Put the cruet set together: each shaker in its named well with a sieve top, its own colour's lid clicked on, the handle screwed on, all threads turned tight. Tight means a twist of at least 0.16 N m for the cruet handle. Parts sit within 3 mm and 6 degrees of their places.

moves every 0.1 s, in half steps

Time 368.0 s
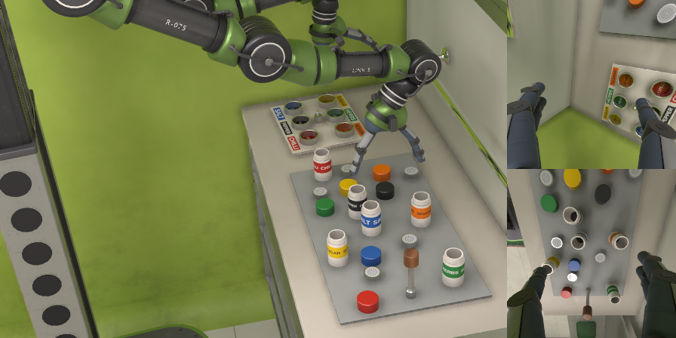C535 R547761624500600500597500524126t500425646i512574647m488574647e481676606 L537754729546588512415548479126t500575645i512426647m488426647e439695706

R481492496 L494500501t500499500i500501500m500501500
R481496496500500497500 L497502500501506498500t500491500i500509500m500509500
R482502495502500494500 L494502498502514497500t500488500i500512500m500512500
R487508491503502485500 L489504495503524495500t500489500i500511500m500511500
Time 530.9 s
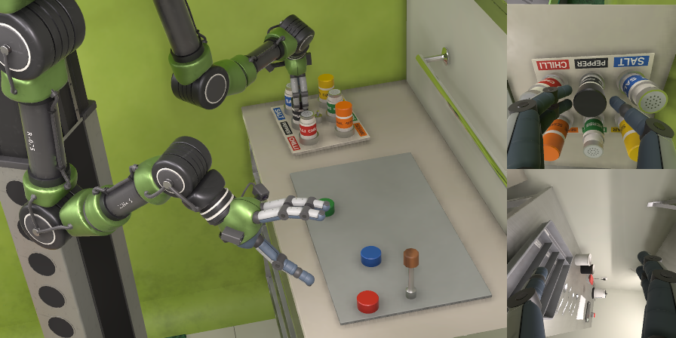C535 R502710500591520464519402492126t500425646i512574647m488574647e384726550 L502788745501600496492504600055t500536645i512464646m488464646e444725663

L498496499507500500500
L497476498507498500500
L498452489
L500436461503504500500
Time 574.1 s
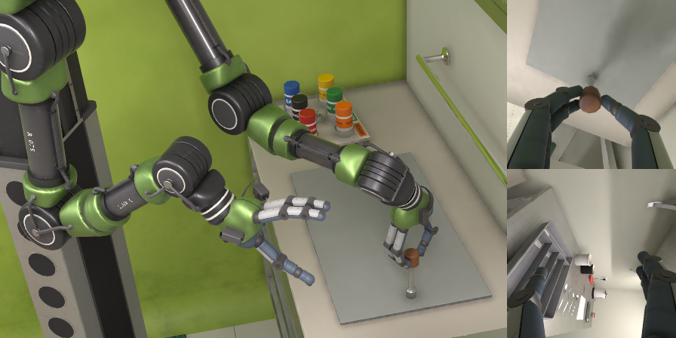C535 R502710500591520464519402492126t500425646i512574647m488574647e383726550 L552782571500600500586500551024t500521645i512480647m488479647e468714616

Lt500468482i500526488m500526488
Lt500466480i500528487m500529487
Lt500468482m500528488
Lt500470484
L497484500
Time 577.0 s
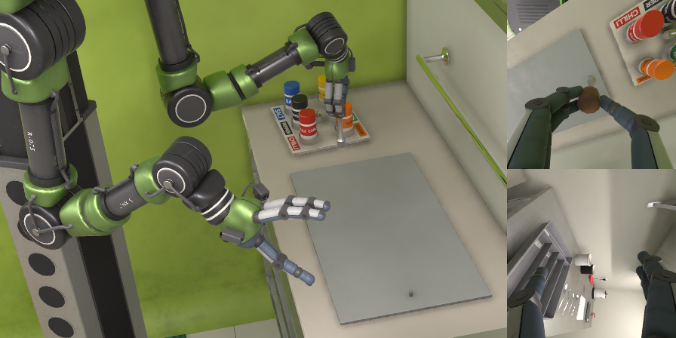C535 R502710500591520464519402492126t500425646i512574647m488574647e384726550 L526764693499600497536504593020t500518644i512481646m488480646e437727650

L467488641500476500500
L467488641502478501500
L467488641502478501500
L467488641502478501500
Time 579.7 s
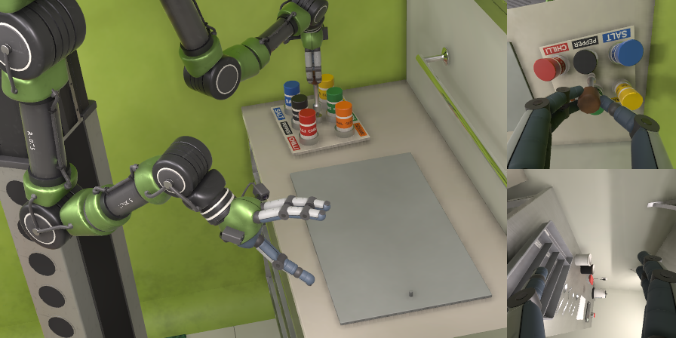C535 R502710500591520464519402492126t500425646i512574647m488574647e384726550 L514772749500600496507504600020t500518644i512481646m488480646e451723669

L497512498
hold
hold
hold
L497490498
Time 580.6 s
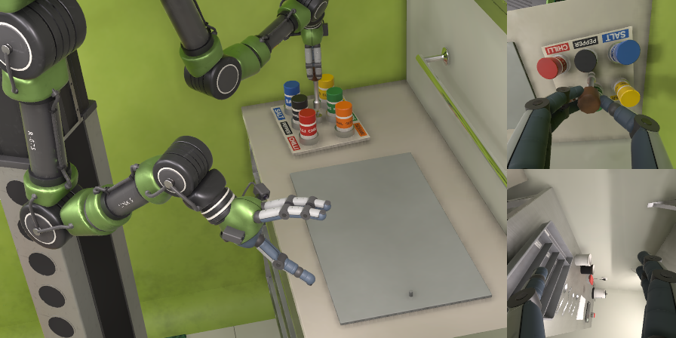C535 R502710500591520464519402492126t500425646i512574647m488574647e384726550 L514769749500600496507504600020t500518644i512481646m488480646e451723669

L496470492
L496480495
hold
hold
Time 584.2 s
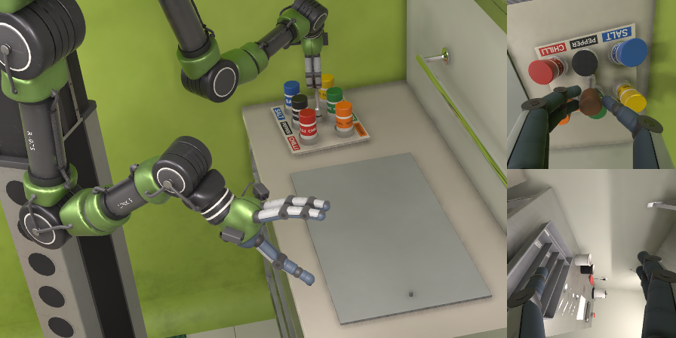C535 R502710500591520464519402492126t500425646i512574647m488574647e384726550 L514775748500600499498501600029t500523645i512477646m488476646e450723668

L497498500502360501500m500501500
L497498500502362501500
L496498499502362501500t500501501i500499500
L494498498502370501500t500499501i500504500m500503500
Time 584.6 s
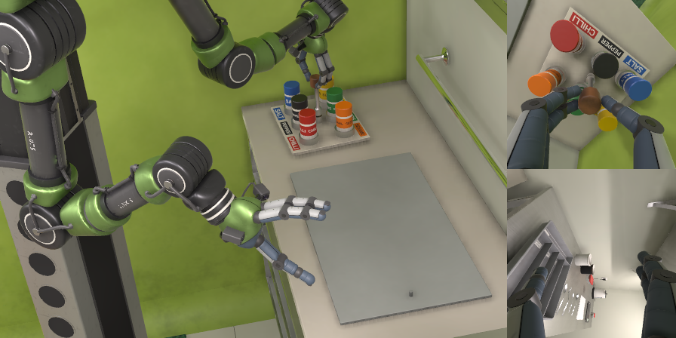C535 R502710500591520464519402492126t500425646i512574647m488574647e384726550 L514775748501600500427501568029t500523644i512477646m488477646e460718675

L494498498502406501500t500498501m500504500
L494498498500458500500t500497501
L496498499500530500500t500498499i500503499
L496500499498588499500t500483493i500515495m500514495
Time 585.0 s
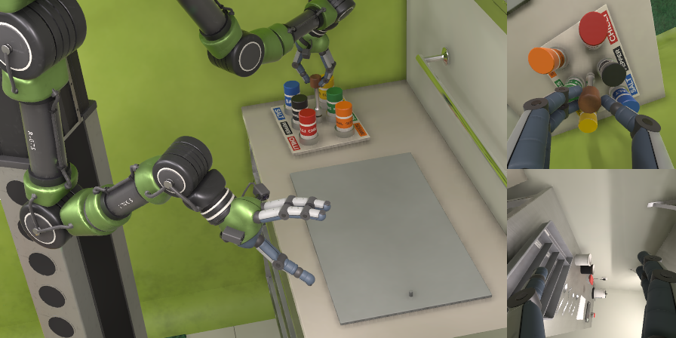C535 R502710500591520464519402492126t500425646i512574647m488574647e384726550 L514775748500600500408500539026t500521645i512478647m488479647e464716679

L496500499500624500500t500468481i500528487m500527488
L497500498500638500500t500462475i500535482m500532483
L497498498502644501500t500464476
L495498497502644501500t500462475i500536481m500534483
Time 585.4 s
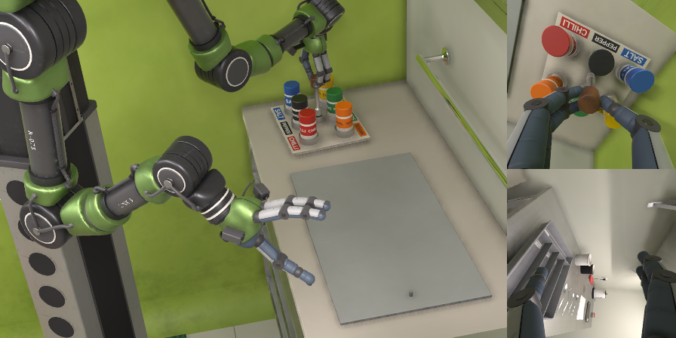C535 R502710500591520464519402492126t500425646i512574647m488574647e384726550 L515775749500600499458501591020t500518643i512480646m488481645e456721671

L495498497503644500500i500537481
L495496497503636500500t500469483i500529487m500527488
L494496498504600498500t500489496i500510497m500509497
L491496499504548498500t500501500i500499500m500499500
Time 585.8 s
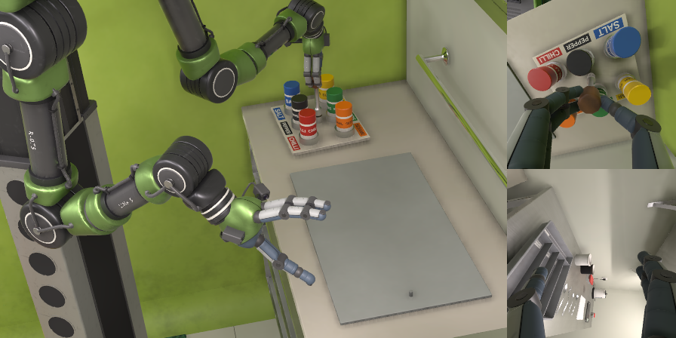C535 R502710500591520464519402492126t500425646i512574647m488574647e384726550 L515775748499600499532501595021t500519643i512480646m488481645e448724666

L491498499501476498500t500502500i500498500m500498500
L491498499500416500500i500497500m500498500
L494500498500376500500i500498500m500499500
L497500500503362500500
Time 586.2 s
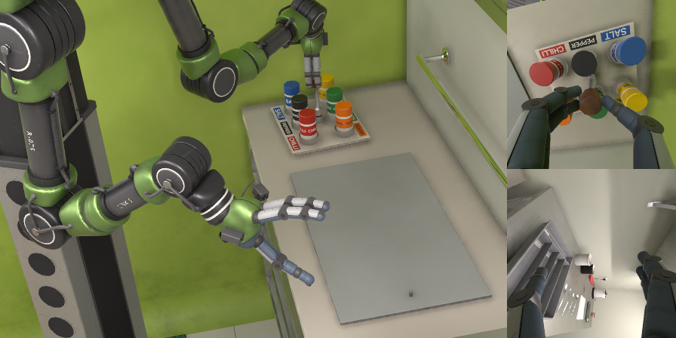C535 R502710500591520464519402492126t500425646i512574647m488574647e384726550 L514775748500600498502502600028t500522644i512477646m488478646e450723667

L497500500503358500500t500498499
L497498500502356501500
L496498499502356501500m500501499
L496496499502364501500
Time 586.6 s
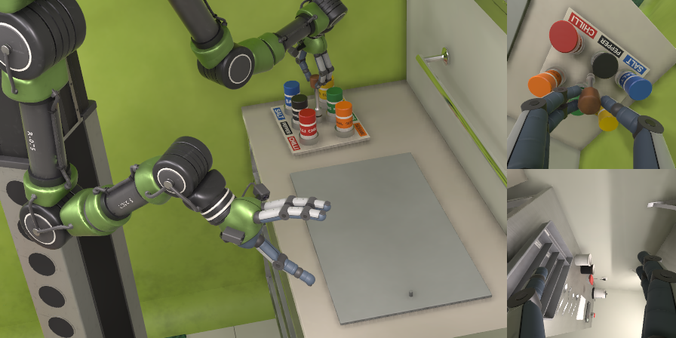C535 R502711500591520464519402492126t500425646i512574647m488574647e384726550 L514775748501600500428501569027t500521643i512477646m488477646e460719675

L494498498500402503500t500499499
hold
hold
hold
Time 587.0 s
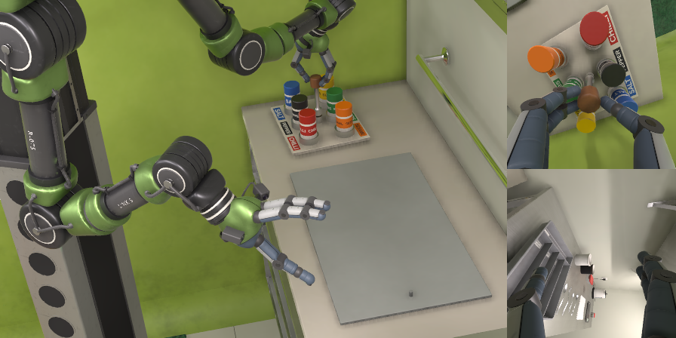C535 R502710500591520464519402492126t500425646i512574647m488574647e384726550 L514775748499600500405499533026t500520642i512476646m488477645e465715681

hold
Lt500500501
Lt500493499i500510497m500508498
L497500498501502498500t500481493i500520493m500518495
L497500498500526497500t500477490i500523492m500521493
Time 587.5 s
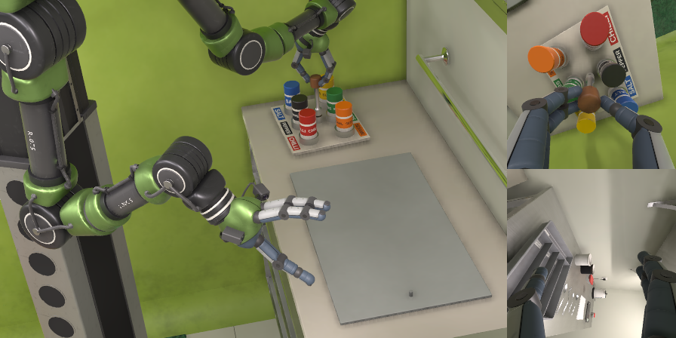C535 R502710500591520464519402492126t500425646i512574647m488574647e384726550 L514775748500600500406500533022t500519643i512479646m488480645e465715681

L497498498500570497500t500474487i500525490m500523491
L497498498500610500500i500524490
L497498498502634501500t500471485i500527489m500525490
L497498498502640501500t500467481i500530486m500528487
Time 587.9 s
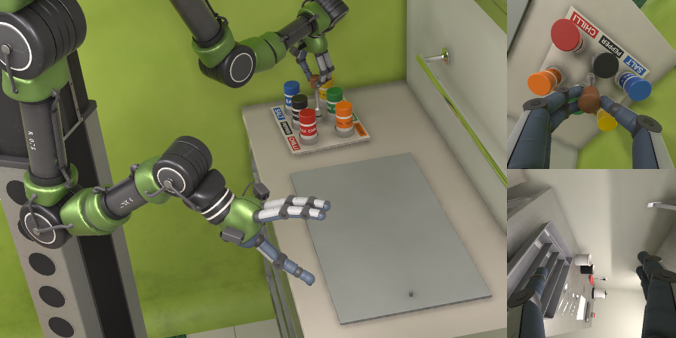C535 R502710500591520464519402492126t500425646i512574647m488574647e384726550 L514775748500600499441501581021t500518642i512480646m488481645e459719674

L497498498500642500500t500464477i500533484m500531485
L495498497501642498500t500462475i500535483m500533484
L495498497501642498500
L494498498504618498500t500479490i500518493m500517493
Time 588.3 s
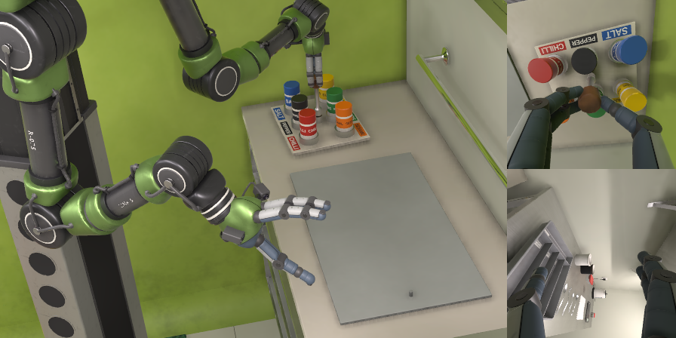C535 R502710500591520464519402492126t500425646i512574647m488574647e384726550 L515775748500600499518501598020t500518642i512480646m488482645e450723667

L493498500503576500500t500499500i500499500m500499500
L491498499503510500500t500501500i500498500m500498500
L491500499500442500500t500501500
L492500497500392500500
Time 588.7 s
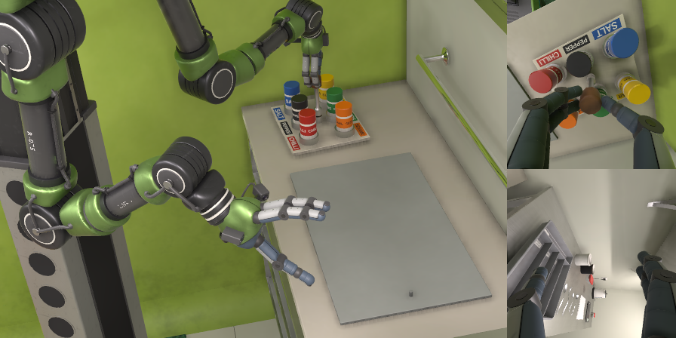C535 R502710500591520464519402492126t500425646i512574647m488574647e384726550 L514775748500600499521501598026t500522643i512479646m488478646e448724666

L496500499501366498500
L497498500503358500500t500498499
L497498500503356500500
L496498499502356501500t500498499
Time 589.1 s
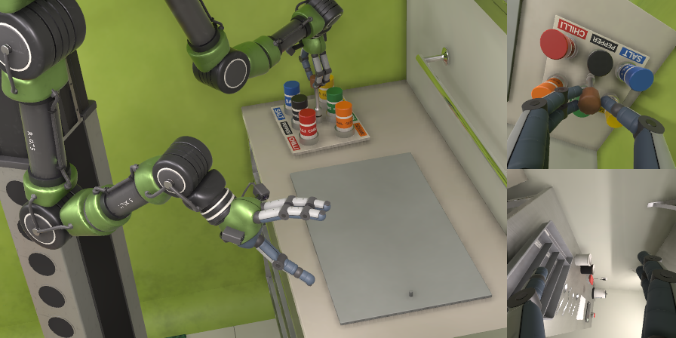C535 R502711500591520464519402492126t500425646i512574647m488574647e384726550 L514775748501600500443501582026t500521643i512478646m488478646e456721672

L496498499500356500500t500498499m500502499
L494498498499382502500t500505503i500499501m500499501
L494498498499428502500t500488497i500513496m500512497
L494498498499494502500t500471486i500527489m500525490
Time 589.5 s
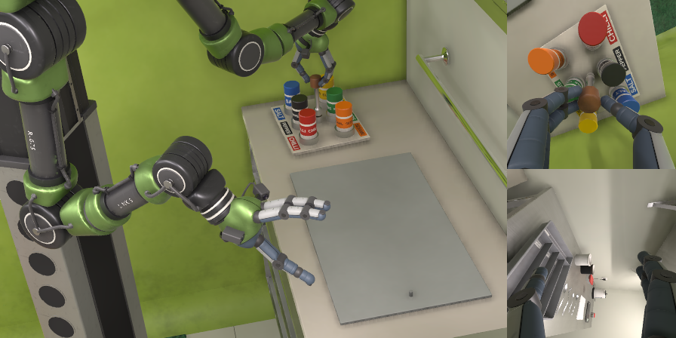C535 R502710500591520464519402492126t500425646i512574647m488574647e384726550 L514775748500600500406500535023t500519643i512479646m488479646e464715680

L497500498500562500500t500461474i500536481m500535482
L497498498500610500500t500463476i500535482m500533483
L497498498500634500500t500463476i500537481m500534483
L497498498500642500500
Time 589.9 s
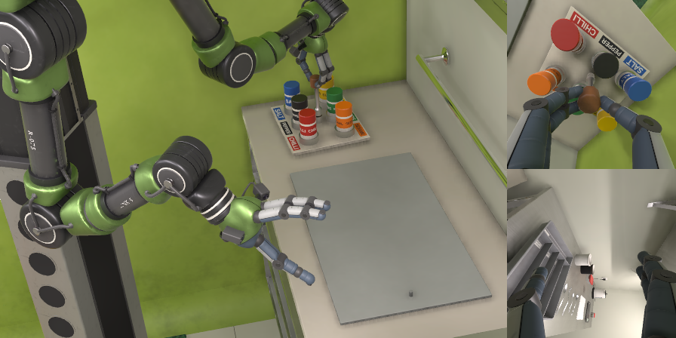C535 R502710500591520464519402492126t500425646i512574647m488574647e384726550 L514775748500600499441501580020t500518642i512480646m488481645e459719675

L497498498503642500500
L495498497503644500500
L495498497503644500500
L494496498503620500500t500479491i500519493m500518494
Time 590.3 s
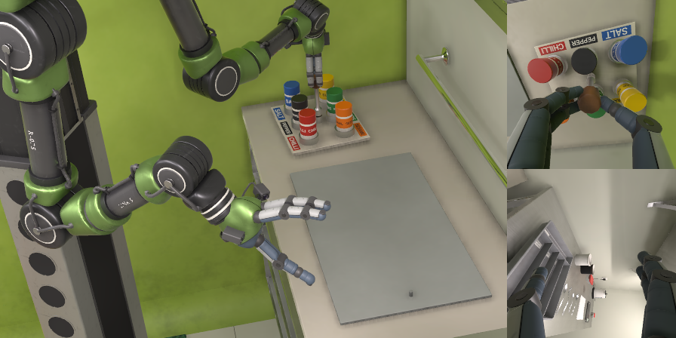C535 R502710500591520464519402492126t500425646i512574647m488574647e384726550 L515775748499600499518501598020t500518642i512480646m488481645e450723667

L494496498504576498500t500499500i500500501m500500501
L491498499504510498500t500501500i500498500m500499500
L491500499501442498500t500501499m500499499
L493500500500392500500
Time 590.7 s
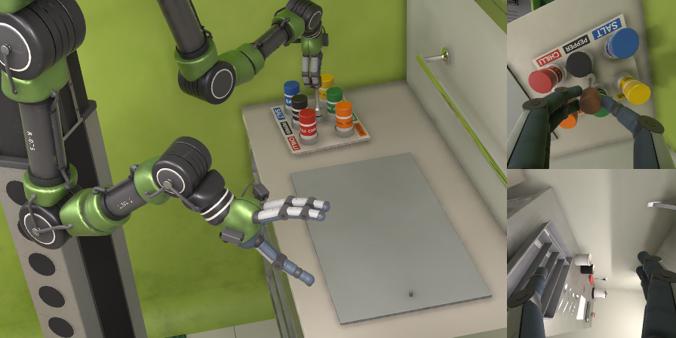C535 R502710500591520464519402492126t500425646i512574647m488574647e384726550 L514775748500600499521501598026t500522643i512479646m488478646e448724666

L496500499500368500500
L498498499502360501500
L498498499503356500500t500498500
L496498499502356501500t500498500
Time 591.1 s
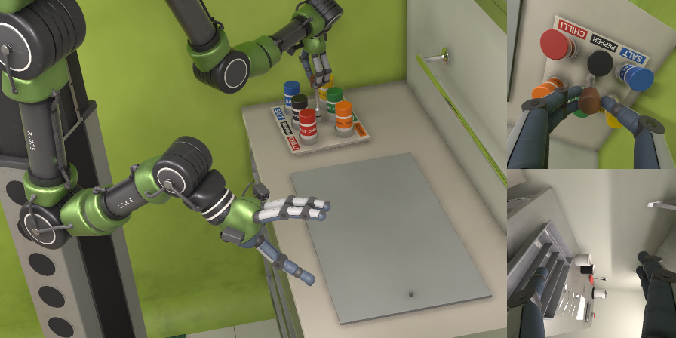C535 R502711500591520464519402492126t500425646i512574647m488574647e384726550 L514775748501600500444501583026t500521643i512478646m488478645e456721672

L496498499500356500500t500497500m500502500
L494498498500382500500
L494498498499426502500m500503500
L494498498500468503500t500498499
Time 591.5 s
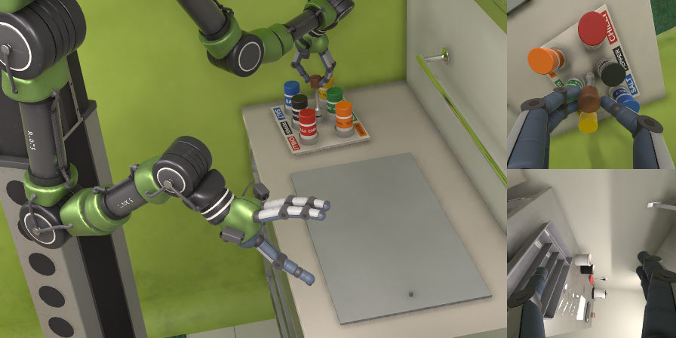C535 R502710500591520464519402492126t500425646i512574647m488574647e384726550 L514775748500600500406500534025t500520643i512477646m488478646e464715680

hold
L495500497500498500500m500503499
Li500502500
hold
Lt500498501i500505499m500505499
L497500498500502500500t500481493i500519494m500519494
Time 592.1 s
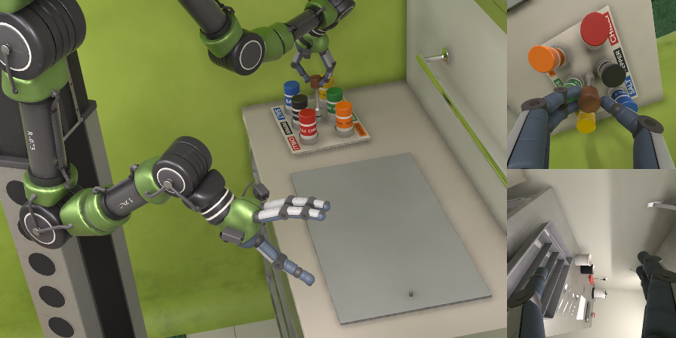C535 R502710500591520464519402492126t500425646i512574647m488574647e384726550 L514775748500600500405500532025t500520643i512477646m488478646e465715681

L497500498500510500500t500466481i500531486m500531486
L497500498500548500500t500462475i500534483m500534483
L497500498500592500500t500462474i500535482m500535482
L497498498500624500500t500462475m500534483
